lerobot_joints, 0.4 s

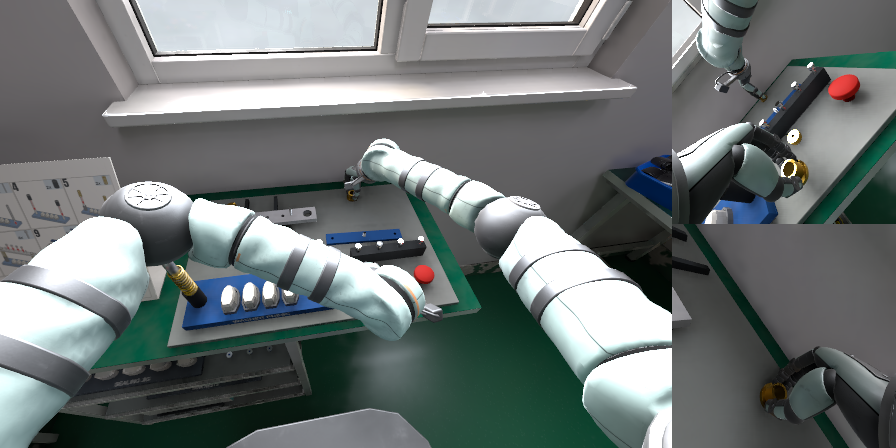R joints 73 33 -61 50 74 -54 37, 704 -164 31, 0 0 -100, 97 23 0, 17, tips 13 24 105, 20 53 106, 6 53 105. L joints 97 8 -93 101 80 -105 150, 376 -130 58, -1 0 -100, -100 7 1, 17, tips 12 -23 104, 21 -51 106, 5 -52 105. Torso joints 230. Base. Head -9 41. Camera 151 -15 551, 64 -12 -76, -16 -99 2
{"right_j1.pos": 73.1, "right_j2.pos": 32.8, "right_j3.pos": -61.4, "right_j4.pos": 50.1, "right_j5.pos": 73.8, "right_j6.pos": -54.1, "right_j7.pos": 37.0, "right_grip.pos": 21, "right_thumb_x.pos": 12.8, "right_thumb_y.pos": 23.5, "right_thumb_z.pos": 104.6, "right_index_x.pos": 19.9, "right_index_y.pos": 52.8, "right_index_z.pos": 105.7, "right_middle_x.pos": 5.6, "right_middle_y.pos": 53.0, "right_middle_z.pos": 105.1, "left_j1.pos": 97.0, "left_j2.pos": 7.8, "left_j3.pos": -93.1, "left_j4.pos": 101.3, "left_j5.pos": 80.5, "left_j6.pos": -104.8, "left_j7.pos": 150.1, "left_grip.pos": 20, "left_thumb_x.pos": 11.6, "left_thumb_y.pos": -22.8, "left_thumb_z.pos": 104.3, "left_index_x.pos": 20.7, "left_index_y.pos": -51.4, "left_index_z.pos": 105.8, "left_middle_x.pos": 5.0, "left_middle_y.pos": -52.3, "left_middle_z.pos": 104.8, "t1.pos": 229.8, "forward.pos": 0.0, "left.pos": 0.0, "turn_left.pos": 0.0, "pan.pos": -9.2, "tilt.pos": 41.0}

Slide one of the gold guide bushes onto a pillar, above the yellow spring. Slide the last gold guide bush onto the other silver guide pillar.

{"right_j1.pos": 73.6, "right_j2.pos": 36.5, "right_j3.pos": -61.2, "right_j4.pos": 58.2, "right_j5.pos": 73.7, "right_j6.pos": -59.0, "right_j7.pos": 43.2, "right_grip.pos": 2, "right_thumb_x.pos": 13.9, "right_thumb_y.pos": 34.7, "right_thumb_z.pos": 101.5, "right_index_x.pos": 19.0, "right_index_y.pos": 47.4, "right_index_z.pos": 104.2, "right_middle_x.pos": 4.7, "right_middle_y.pos": 47.1, "right_middle_z.pos": 103.1, "left_j1.pos": 103.8, "left_j2.pos": 22.6, "left_j3.pos": -82.7, "left_j4.pos": 115.5, "left_j5.pos": 86.8, "left_j6.pos": -101.6, "left_j7.pos": 133.0, "left_grip.pos": 2, "left_thumb_x.pos": 14.7, "left_thumb_y.pos": -37.8, "left_thumb_z.pos": 100.3, "left_index_x.pos": 18.7, "left_index_y.pos": -41.4, "left_index_z.pos": 102.8, "left_middle_x.pos": 4.9, "left_middle_y.pos": -46.3, "left_middle_z.pos": 102.7, "t1.pos": 229.9, "forward.pos": 0.1, "left.pos": 0.0, "turn_left.pos": 0.0, "pan.pos": -9.2, "tilt.pos": 41.0}
